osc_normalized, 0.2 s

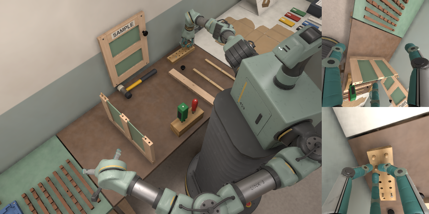R 19 -813 46, 5 -9 -99, 33 94 -7, 16, tips 0 -16 147, 13 7 147, -14 8 146. L 669 2 335, 18 -42 -89, 94 -18 28, 142, tips 0 82 147, 72 -42 146, -72 -42 146. Base. Camera 539 349 1233, -14 -52 -84, -95 31 -3

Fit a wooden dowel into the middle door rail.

[0.002, -0.001, -0.003, 0.000, 0.000, 0.000, 0.91, 0.000, 0.006, 0.000, -0.006, 0.000, 0.000, 0.008, -0.007, 0.000, 0.000, 0.000, 0.000, 0.000, 0.000, 0.000, -1.00, 0.000, 0.000, 0.000, 0.000, 0.000, 0.000, 0.000, 0.000, 0.000, 0.000, 0.000, 0.000]
